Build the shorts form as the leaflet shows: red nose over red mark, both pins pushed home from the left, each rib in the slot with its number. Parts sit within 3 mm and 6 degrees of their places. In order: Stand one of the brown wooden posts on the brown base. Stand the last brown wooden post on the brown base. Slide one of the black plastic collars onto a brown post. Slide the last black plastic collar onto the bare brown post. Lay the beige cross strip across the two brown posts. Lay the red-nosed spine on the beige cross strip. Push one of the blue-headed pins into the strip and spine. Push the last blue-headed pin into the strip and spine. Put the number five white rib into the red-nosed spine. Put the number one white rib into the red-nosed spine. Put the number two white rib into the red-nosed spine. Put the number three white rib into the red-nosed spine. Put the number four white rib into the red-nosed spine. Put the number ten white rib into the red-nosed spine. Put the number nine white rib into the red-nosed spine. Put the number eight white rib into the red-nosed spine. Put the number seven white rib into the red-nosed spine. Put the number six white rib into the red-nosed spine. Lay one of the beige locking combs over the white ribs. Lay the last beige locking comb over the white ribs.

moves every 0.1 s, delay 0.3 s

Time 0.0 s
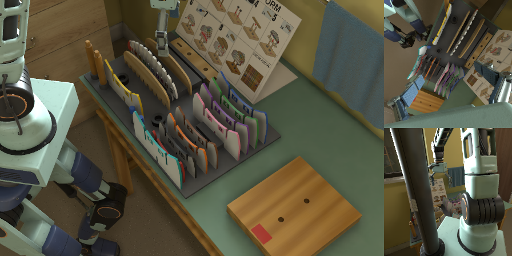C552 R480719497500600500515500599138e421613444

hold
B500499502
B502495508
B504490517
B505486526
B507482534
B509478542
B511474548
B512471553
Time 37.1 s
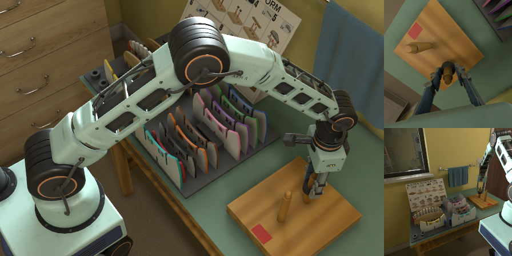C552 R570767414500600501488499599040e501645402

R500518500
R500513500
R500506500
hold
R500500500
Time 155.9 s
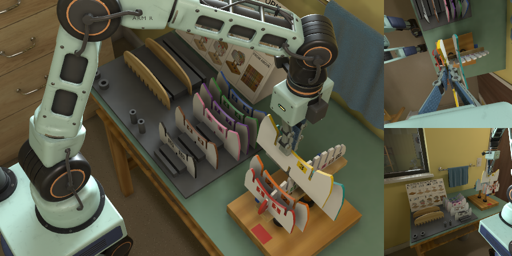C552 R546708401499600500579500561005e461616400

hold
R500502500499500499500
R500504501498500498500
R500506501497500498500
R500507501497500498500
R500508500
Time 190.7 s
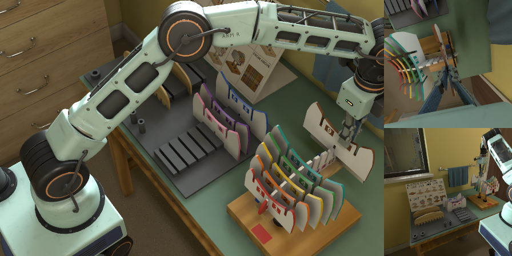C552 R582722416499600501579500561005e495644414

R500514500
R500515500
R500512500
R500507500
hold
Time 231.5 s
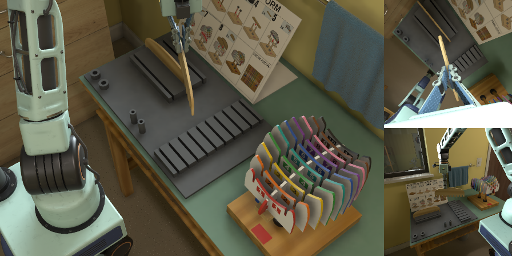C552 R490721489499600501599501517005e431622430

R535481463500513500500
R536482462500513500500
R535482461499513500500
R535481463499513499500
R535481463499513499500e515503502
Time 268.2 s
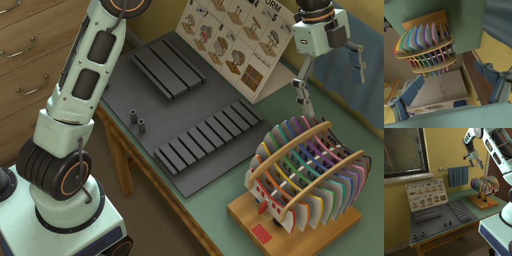C552 R573700425527589463580500560138e468631428

R512498480515500510500
R512507482514500510500
R509518485511501508500
R507527489508501506500
R504532494505500503500
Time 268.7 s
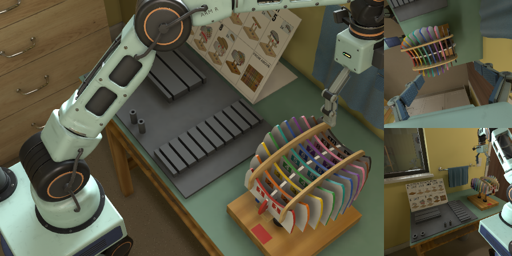C552 R580694414508599490580500561138e486634412

R503533497502500501500
R501527499
R500517500500500500500
R499507500
R500502500
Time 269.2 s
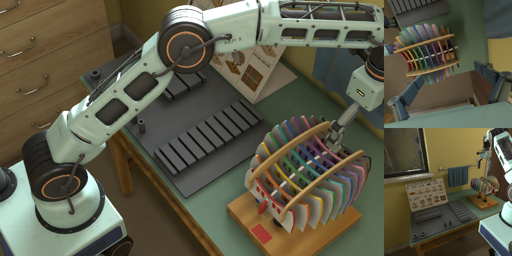C552 R583709410499600500580500560138e495641406

hold
hold
R497496499
R493492498
R486486497
R481480496
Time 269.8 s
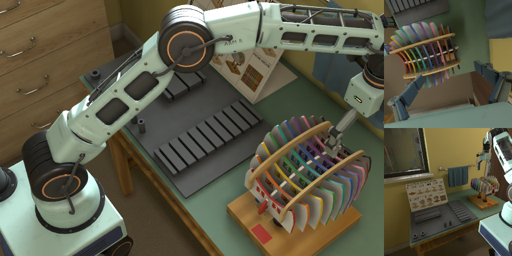C552 R582712410499600500580500560138e495641407

R476473495
R473470494
R474472494
R479478495
R486485497
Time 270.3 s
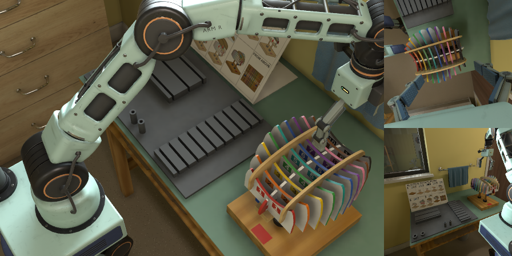C552 R573701408500600500580500560138e487632406

R491490498
R495495499
hold
hold
hold
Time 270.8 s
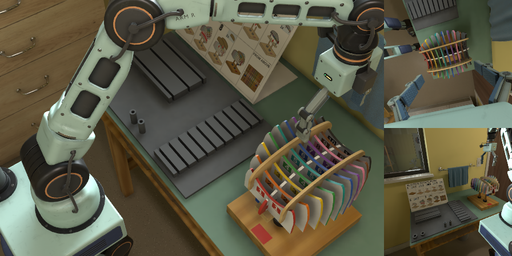C552 R564692405500600500580500560138e477624403

hold
hold
hold
hold
hold
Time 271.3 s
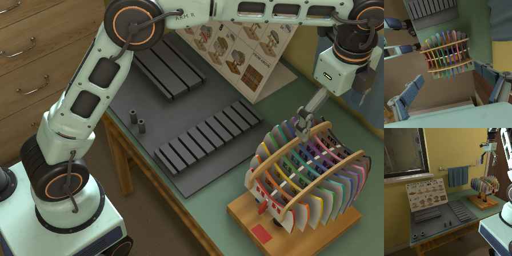C552 R564692406499600500580500560138e476624403

hold
hold
hold
hold
hold
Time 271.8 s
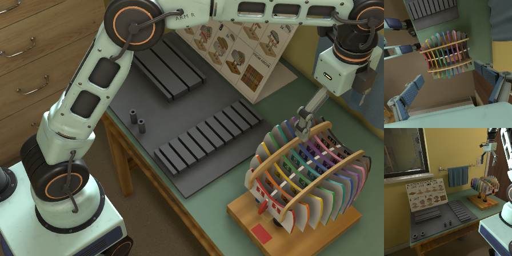C552 R564692406499600500580500560138e477624403

done
